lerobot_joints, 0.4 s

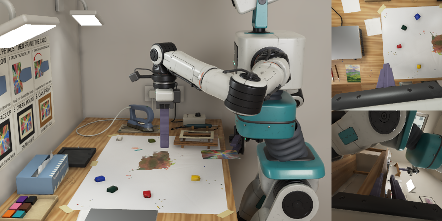R joints -43 26 20 81 124 -101 -40, 129 -252 -2, 24 97 0, 0 0 100, 26. L joints 78 74 -65 123 -86 103 55, 359 330 208, 0 0 -100, 12 -99 0, 0. Torso joints 338. Base. Camera 231 1567 617, 10 -97 -24, -100 -10 -1
{"right_j1.pos": -43.1, "right_j2.pos": 26.2, "right_j3.pos": 19.8, "right_j4.pos": 81.2, "right_j5.pos": 124.3, "right_j6.pos": -101.3, "right_j7.pos": -39.7, "right_grip.pos": 20, "left_j1.pos": 77.7, "left_j2.pos": 74.5, "left_j3.pos": -65.1, "left_j4.pos": 122.9, "left_j5.pos": -85.5, "left_j6.pos": 102.7, "left_j7.pos": 55.3, "left_grip.pos": 0, "t1.pos": 338.4, "forward.pos": 0.0, "left.pos": 0.0, "turn_left.pos": 0.0}

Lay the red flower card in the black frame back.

{"right_j1.pos": -43.3, "right_j2.pos": 24.1, "right_j3.pos": 18.5, "right_j4.pos": 84.9, "right_j5.pos": 122.8, "right_j6.pos": -98.4, "right_j7.pos": -38.3, "right_grip.pos": 20, "left_j1.pos": 77.7, "left_j2.pos": 74.5, "left_j3.pos": -65.1, "left_j4.pos": 122.9, "left_j5.pos": -85.5, "left_j6.pos": 102.7, "left_j7.pos": 55.3, "left_grip.pos": 0, "t1.pos": 338.4, "forward.pos": 0.1, "left.pos": 0.0, "turn_left.pos": 0.0}
